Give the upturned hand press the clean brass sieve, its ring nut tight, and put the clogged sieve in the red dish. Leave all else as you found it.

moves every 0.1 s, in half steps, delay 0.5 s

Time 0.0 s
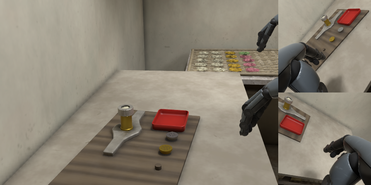C520 R603552466501600500418501557096t517487622i529606624m506607625r482607621e696533497 L563568371500600500583499444096t517513622i529394623m506393625r482393621e640583345

hold
B505500501
B518500502
B533500504
B545500506
B550500507
B548500507
B538500506
B523500504
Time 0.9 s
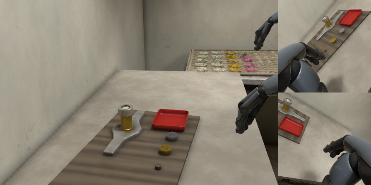C520 R597551469500600500417500556096t517487622i529606624m506607625r482607621e689533502 L558567374500600500583500445096t517513622i529394623m506393625r482393621e633583349

hold
B501500500
hold
B502500499
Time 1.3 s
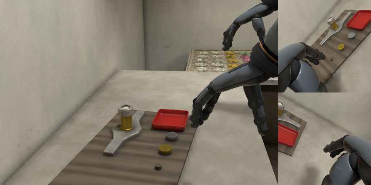C520 R576552479501600499416501555096t517487622i529606623m506607625r482607621e670533513 L539568384501600499584499446096t517513622i529394623m506393625r482393621e617583359

B504500500
B505500500
B505500501
B505500501
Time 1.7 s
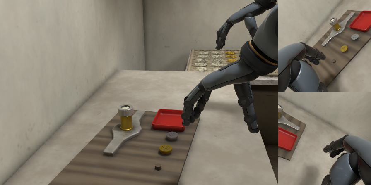C520 R576551479501600500416501554096t517487622i529606623m506607625r482607621e667533514 L538568383500600500585500447096t517513622i529394623m506393625r482393621e615583360

B506500501
B508500501
B508500501
B509500501
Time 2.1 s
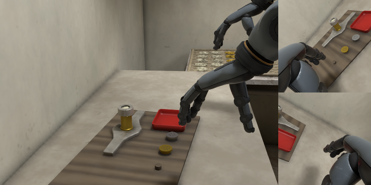C520 R573552481501600500416501554096t517487622i529606623m506607625r482607621e666533515 L536568385501600500585499447096t517513622i529394623m506393625r482393621e614583361

B509500501
B509500502
B510500502
B511500502
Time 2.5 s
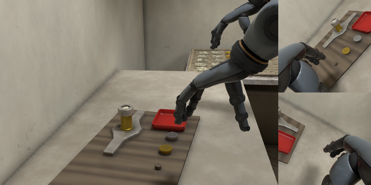C520 R570552482501600500416501554096t517487622i529606623m506607625r482607621e663533517 L533568386500600500585499447096t517513622i529394623m506393625r482393621e611583362

B510500501
B510500501
B511500501
B511500502
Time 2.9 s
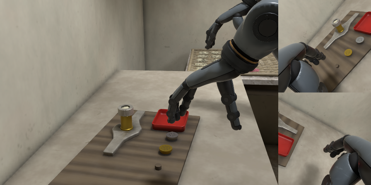C520 R567551484501600500416501554096t517487622i529606623m506607625r482607621e659533519 L530568388500600500585500447096t517513622i529394623m506393625r482393621e608583364

B510500502
B510500501
B510500501
B510500501
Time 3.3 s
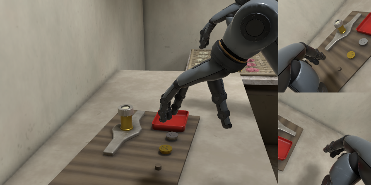C520 R562551486501600500415501553096t517487622i529606623m506607625r482607621e654533521 L526568390500600500585500448096t517513622i529394623m506393625r482393621e604583367

B509500501
B508500501
B508500501
B508500501
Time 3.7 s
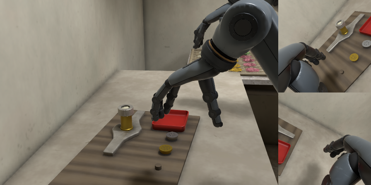C520 R558551488501600500415501553096t517487622i529606623m506607625r482607621e650533524 L522568392500600500585499448096t517513622i529394623m506393625r482393621e600583369

B507500501
B506500501
B505500501
B504500501
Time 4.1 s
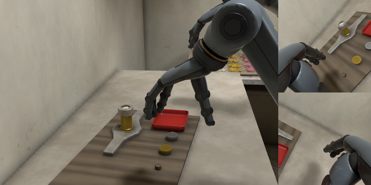C520 R554552490501600500415501553096t517487622i529606623m506607625r482607621e646533526 L519568393500600500586499448096t517513622i529394623m506393625r482393621e597583371

B503500500
B503500500
hold
hold
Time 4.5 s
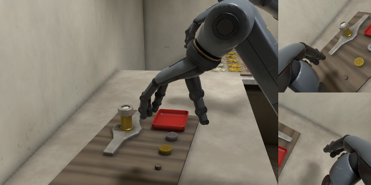C520 R552552491501600500415501552096t517487622i529606623m506607625r482607621e643533527 L516568394500600500586499448096t517513622i529394623m506393625r482393621e595583372

hold
hold
hold
hold
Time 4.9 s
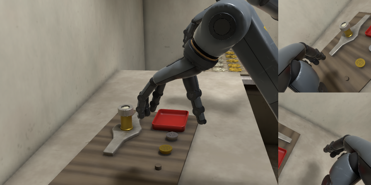C520 R550552491501600500415501552096t517487622i529606623m506607625r482607621e642533528 L515568395500600500586499449096t517513622i529394623m506393625r482393621e594583373

hold
hold
hold
hold
hold
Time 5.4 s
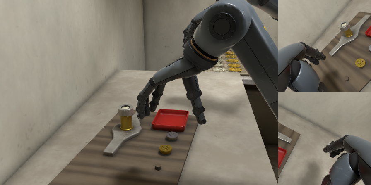C520 R551551491501600500415501552096t517487622i529606623m506607625r482607621e642533528 L516568395500600500586499449096t517513622i529394623m506393625r482393621e594583373

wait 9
Lr501513502
Lr504545493
Lr505561469
Lr503550451
Lr501524454
hold
hold
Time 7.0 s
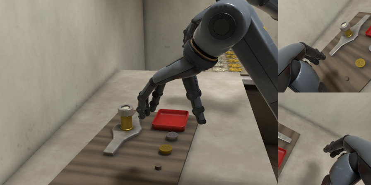C520 R551552491501600500415501552096t517487622i529606623m506607625r482607621e642533528 L516568395500600500586499449096t517513622i529394623m506393625r484410622e594583373

Lr500500497
Rm500497500
Rm500480498r501487501
Rm500453484r503461495
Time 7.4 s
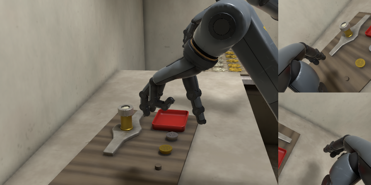C520 R551552491501600500415501552096t517487622i529606623m506607625r482607621e642533528 L516568395500600500586499449096t517513622i529394623m506393625r487460570e594583373

Ri500499500m500444461r505439469
Rm500459455r504448452
Rm500483466r501473452
Rm500496485r500494473
hold
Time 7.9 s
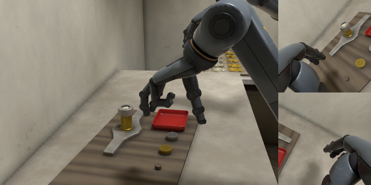C520 R551552491501600500415501552096t517487622i529606623m506595624r483599622e642533528 L516568395500600500586499449096t517513622i529394623m506393625r487460567e594583373

Rt500501500i500497501r500500497 Lt500499500i500501500m500501500
R489508498496500501500t500506502i499488502 L494502513500510500500t500494502i499506501m500507500e489500489
R473518495493500503500t500512502i498484502 L484504532500524500500t500488502i499511501m500512500e474498476
R452532492487500505500t500514501i499487500 L471508554500540500500t500486502i499514501m500512500e452492458
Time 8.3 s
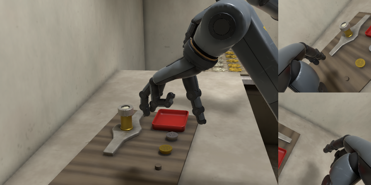C520 R551552491501600500415501552071t517487622i529605624m506544577r487540572e642533528 L516568395500600500586499449096t517513622i529394623m506393625r487460567e594583373

R433546491484500508500t500511500i499490499 L462512576500554500500t500489500i499512500m500512500e430484445
R423552488480500510500t500509499i499490499 L457516586500564500500t500491499i500505500m500505500e415472444
R419554488478498510500t500511500i500495500 L454516590500568500500t500498499i500504500m500505500e412464471
R419554490478498510500t500506500i500496500 L454514590502566499500t500499500i500501500m500501500
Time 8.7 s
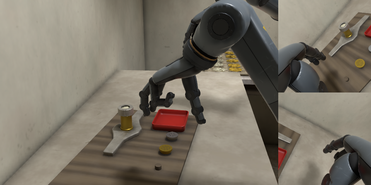C520 R549553491500600498415501552064t517490623i528597625m506544575r487540567e641535527 L515568397500600500583499444096t517510623i529398624m506397625r487460567e591583370

R421556489478500510500t500505500 L455512591503568501500t500494500i500505500m500505500r500500498
R420560487479500512500t500499500 L454512594503570501500t500498500i500501500m500502500r500500499
R421560489479500512500t500507500i499491500m500500498r500500499 L451512593503568501500t500494500i500502500m500503500
R426564489479500512500t500501500i500499500m500500499r500501500 L454512590503564501500t500502500i500499500m500500499r500500501
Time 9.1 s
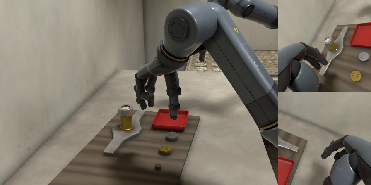C520 R534563488495599484415504552042t517505623i527583625m506544575r487540567e635541522 L506571414500600498552498414068t517495624i527411625m506409625r487460567e573577360

R429570488479502512500t500505500i500495500 L457510584502562499500m500499500
R439572491482502509500t500499500i501504500m500500501r500500501 L467506566503548501500m500499500
R448570492484500508500 L478502544503532501500
R463554492488500509500 L491502522503518501500
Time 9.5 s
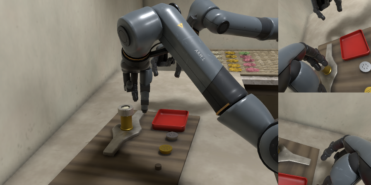C520 R516575485489594469414507550035t517510624i527580625m506544575r487540567e627547514 L496574434500600499502499400062t517492624i527414625m506413625r487460566e555566370

R477536496494502507500
R489518498497502503500
hold
hold
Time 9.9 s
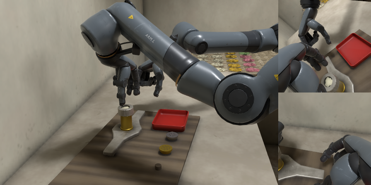C520 R501591482483588455413509549030t517514624i526577625m506544575r487541567e620552505 L488577450501600499462500407064t517493624i527414625m506412624r487460567e544550382

hold
R501514497500502500500t500503500i500497500 L499516503
R500528496500504500500t500507500i499494500m500500499r500500499 L497532503t500498500i500502500m500502500
R500530496t500503500i500498500m500500501 L499538503t500495500r500500499
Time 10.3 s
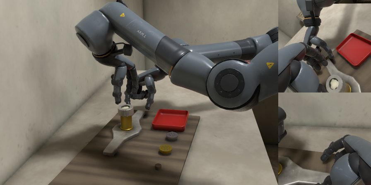C520 R496597481480585451413509549033t517513624i527580625m506544575r487540567e617553502 L487577452500600500457500410064t517493624i527414625m506412624r487460567e543549383

R501526497t500507499i499494499m500500499e499504496 L498538501t500498500m500502500r500499500
R502522499t500498500i500501500m500500501e499502498 L500534500t500495500i500503500m500503500r500500499
R500516500r500500501e499502496 L500526500t500501500i500499500m500501500r500500501
Ri500503501 L500514500i500499500
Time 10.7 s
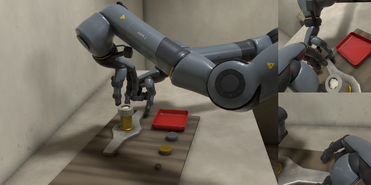C520 R496601480480585451414508550029t517515624i526577625m506544575r487540567e618554501 L487581452500600500457500410064t517493624i527414625m506413624r487460567e544550384

R501510497 L500504500
Rt498496500i500501500
hold
Rt498496500i500502500 Lr500500499
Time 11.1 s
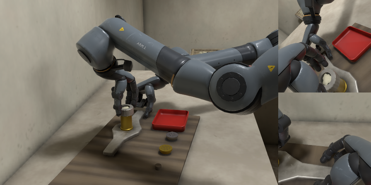C520 R496604480479585451414508551025t518518623i526575625m506544575r487540566e617555500 L487588453500600500457500410057t517489624i527416625m506416624r487460566e545551384

R501506497t497495500
R501502497t498500500i500498500
Rt499504500i500496500
L500500500
Rt500505500i500496500
R500502500i500496500
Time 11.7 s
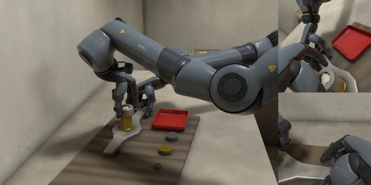C520 R496604480479585451414508551027t518517623i526576625m506544575r487540567e617555500 L487588453500600500457500410059t517491624i527415625m506415624r487460567e545551384

Rt500504500i500496500
Rt500504500i500496500
Rt500504500i500496500
Rt499505500i499496500
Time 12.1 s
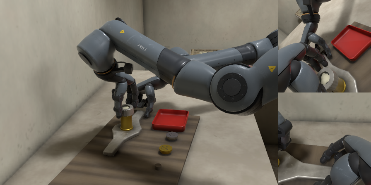C520 R496604480479585451414508551023t517518623i526572625m506544575r487540567e617555500 L487588452500600500457500410059t517491624i527415625m506415624r487460566e545551383

Rt499505500i499496500
Rt499505500i500501500
Rt499502500i500498500m500500499
Rt500511498i499489497m500500498r500500498
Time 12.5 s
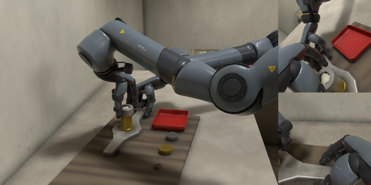C520 R496604480479585451414509551019t518520624i525568625m506544575r487540567e617555500 L487588452500600500457500410059t517491624i527415625m506415624r487460566e545551383

Rt501520495i498479493m500500497r500500497
Rt502527491i498475489m500500497
Rt502527491i498477490m500500497r500500497
Rt502528491i498476490m500500497r500500497
Rm500500497r500500497
Rm500500497r500500497
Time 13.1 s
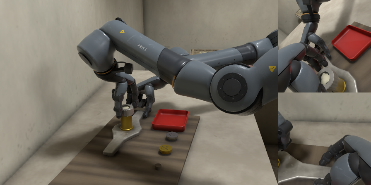C520 R496604480479585451414509551015t518522624i525564625m506544574r487540565e617555500 L487588452500600500457500410059t517491624i527415625m506415624r487460566e545551384

Rm500500497r500500497 Lt500498500i500502500m500502500
L503500501t500495500
Rm500500497r500501497 Lt500498500
L503502501t500495500i500505500m500505500
Lt500496500m500505500
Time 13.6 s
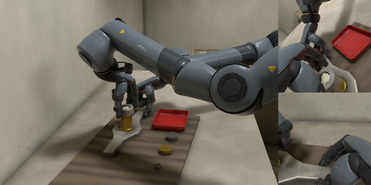C520 R496604480479585451414509551014t517523623i525564624m506544569r487540561e617555500 L487588452500600500457500410059t517491624i527415625m506415624r487460566e545551384

Rm500501498r500501499 L500500500i500505500m500505500
Lt500496500i500505500m500505500
Lt500496500i500505500m500505500
Li500505500m500505500
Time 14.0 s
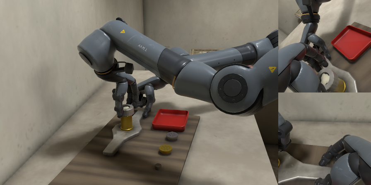C520 R496604480479585451414509551014t517523623i525564625m506544566r487541558e617555500 L487588453500600500457500410055t517488624i527417625m506417624r487460566e545552383

Lt500501500i500505500m500505500
Lt500499500i500501500m500501500
Lt501486498i500506499m500506498r500500499
Lt502472493i499511497m500511496r500500497
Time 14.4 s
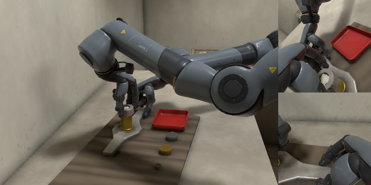C520 R496604480479585451414509551015t517523623i525564625m506545564r487542557e617555500 L487588452500600500457500410044t517484624i526423625m506424624r487460566e545552383

Lt503465490i499516496m500516495
L498500501500498500500t503467490r500500497
L501500502500488500500t503466490i499518496m500517494r500500497
L501500502500478500500
L499500503500470500500t505467490m500518494r500500497
